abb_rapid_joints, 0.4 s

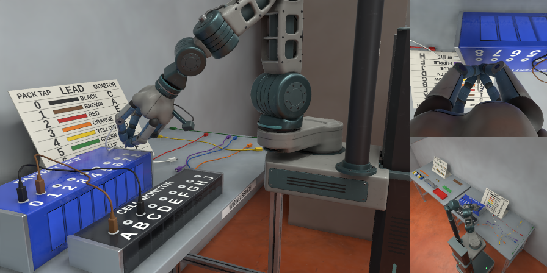R joints -66 11 -6 141 30 15 -12, 456 334 147, 63 7 -77, 47 76 45, 3, tips 0 -5 157, 10 0 158, 0 17 155, -17 0 155. Torso joints 592. Base. Camera -119 1043 360, 45 -87 -23, -89 -46 -1
MoveAbsJ [-65.7,11.0,-6.3,141.0,29.6,14.7,-11.9], vmax, fine, tool0;
g_MoveTo 2.9;
Set_thumb [0.0,-5.3,156.6];
Set_index [10.4,0.0,157.7];
Set_middle [0.0,16.6,155.3];
Set_ring [-17.4,0.0,155.4];
Set_torso [592.4];
Set_base [0.0,0.0,0.0];

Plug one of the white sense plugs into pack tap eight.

MoveAbsJ [-64.9,11.0,-4.8,140.9,28.2,14.3,-11.4], vmax, fine, tool0;
g_MoveTo 0.0;
Set_thumb [0.0,16.1,141.5];
Set_index [-22.6,0.0,132.6];
Set_middle [0.0,-11.3,136.1];
Set_ring [11.0,0.0,137.0];
